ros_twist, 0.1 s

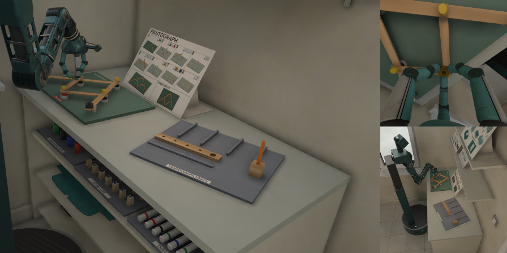R 428 104 891, 0 0 -100, -100 7 0, 21, tips 0 -18 152, 16 9 152, -16 9 152. Base. Camera -629 -916 1393, 82 38 -43, 47 -88 12

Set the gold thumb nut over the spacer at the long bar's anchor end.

twist: {linear: {x: 0.041, y: 0.237, z: 0.013}, angular: {x: 0.00, y: -0.01, z: 0.61}}
gripper: {position: 0.006}
thumb: {thumb_x: 0.000, thumb_y: 0.000, thumb_z: 0.000}
index: {index_x: 0.000, index_y: 0.000, index_z: 0.000}
middle: {middle_x: 0.000, middle_y: 0.000, middle_z: 0.000}
cmd_vel: {linear: {x: 0.000, y: 0.000}, angular: {z: 0.00}}
